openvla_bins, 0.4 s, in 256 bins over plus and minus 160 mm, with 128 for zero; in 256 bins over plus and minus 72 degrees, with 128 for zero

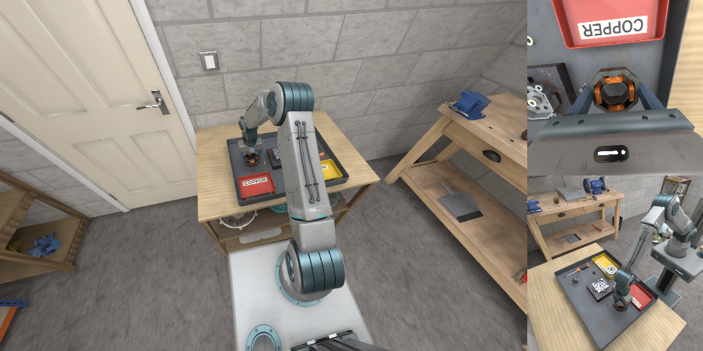R -65 -87 929, -1 62 79, -97 19 -15, 80. Base. Camera 756, 0 -61 -79

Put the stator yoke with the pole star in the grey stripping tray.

120 152 154 128 128 128 161 128 128 128
